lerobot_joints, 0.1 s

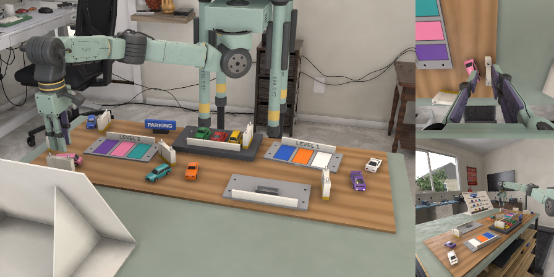R joints 57 102 -83 52 -84 103 -92, 796 -325 101, -1 1 -100, 100 -2 -1, 28. Torso joints 619. Base. Camera 1725 356 646, -86 -26 -45, -28 96 -1
{"j1.pos": 56.5, "j2.pos": 102.0, "j3.pos": -83.5, "j4.pos": 52.0, "j5.pos": -83.6, "j6.pos": 102.8, "j7.pos": -91.8, "grip.pos": 24, "t1.pos": 618.7, "forward.pos": 0.0, "left.pos": 0.0, "turn_left.pos": 0.0}

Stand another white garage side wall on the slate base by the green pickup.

{"j1.pos": 54.4, "j2.pos": 102.3, "j3.pos": -84.3, "j4.pos": 47.8, "j5.pos": -84.9, "j6.pos": 102.5, "j7.pos": -96.6, "grip.pos": 24, "t1.pos": 618.7, "forward.pos": -0.1, "left.pos": -0.1, "turn_left.pos": 0.0}
